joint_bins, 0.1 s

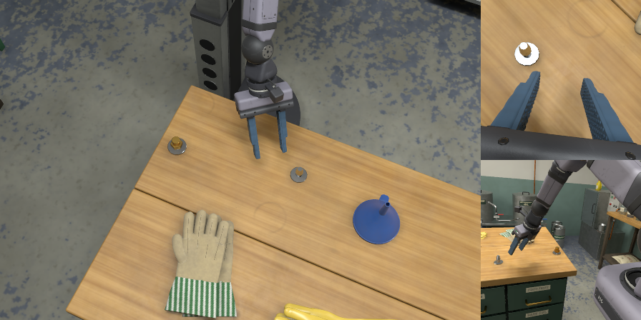R joints 71 48 94 46 14 117, 295 -544 954, 32 -40 -86, -78 -63 0, 56. Torso joints 914. Camera 479 -1149 2248, -17 39 -91, 91 40 0

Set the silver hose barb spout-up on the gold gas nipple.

121 133 119 106 131 157 113 128
